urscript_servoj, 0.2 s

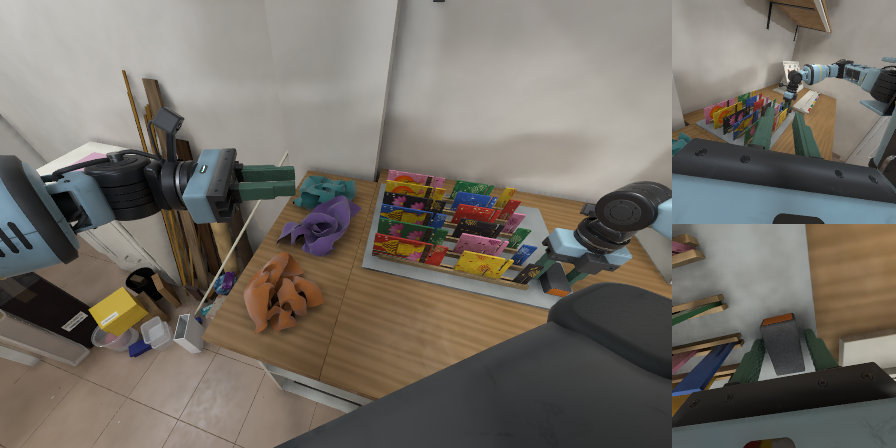R joints 110 104 -103 109 86 -71 40, 300 -579 23, -1 2 -100, -57 -82 -1, 56. L joints 122 30 -104 93 13 41 -104, 489 -61 286, -21 -98 -5, -98 21 1, 26. Torso joints 404. Base. Camera 190 -27 508, 64 -23 -73, -34 -94 0
servoj([1.9174, 1.8125, -1.7959, 1.9016, 1.5056, -1.2472, 0.7054]) # right
rq_move(125) # right
servoj([2.1331, 0.5264, -1.8140, 1.6265, 0.2237, 0.7104, -1.8078]) # left
rq_move(195) # left
set_torso([0.404])
set_base([0.000, 0.000, 0.0000])

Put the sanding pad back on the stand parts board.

servoj([1.9159, 1.8136, -1.7969, 1.9045, 1.5042, -1.2454, 0.7076]) # right
rq_move(112) # right
set_base([0.000, 0.000, -0.0002])
